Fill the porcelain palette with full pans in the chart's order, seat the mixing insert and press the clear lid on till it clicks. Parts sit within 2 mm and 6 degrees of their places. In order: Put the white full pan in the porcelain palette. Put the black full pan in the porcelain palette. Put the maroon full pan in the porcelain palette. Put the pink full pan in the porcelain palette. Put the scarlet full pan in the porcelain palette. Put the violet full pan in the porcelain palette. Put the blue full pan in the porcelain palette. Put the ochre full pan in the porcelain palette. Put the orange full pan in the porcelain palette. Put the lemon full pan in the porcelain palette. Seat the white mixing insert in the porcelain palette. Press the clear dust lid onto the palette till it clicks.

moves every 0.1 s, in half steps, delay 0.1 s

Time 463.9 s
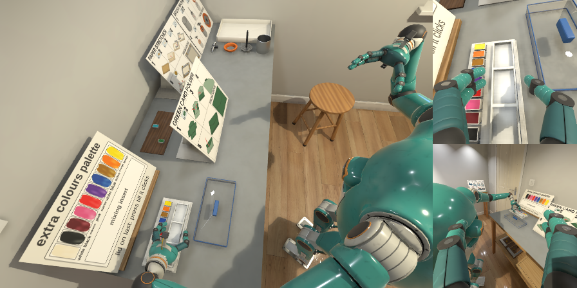C557 R620614382428511431430487571126t500425646i512574647m488574647e695675415 L449697282504571570597515480066t500542645i512459646m488459647e518660224

L531464514500470500500
L534468517500464500500
L537472518499462498500
L537478518501460497500
L537482518502460499500
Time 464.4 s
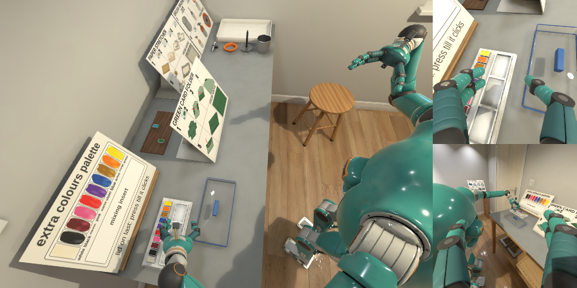C557 R620614382428511431430487571126t500425646i512574647m488574647e695675415 L457688287482571568598515510067t500542645i512458646m488458647e529655207

L537484518500462500500
L538486520500462500500
L536490521500462500500
L536492521501462497500
L536492521501460497500
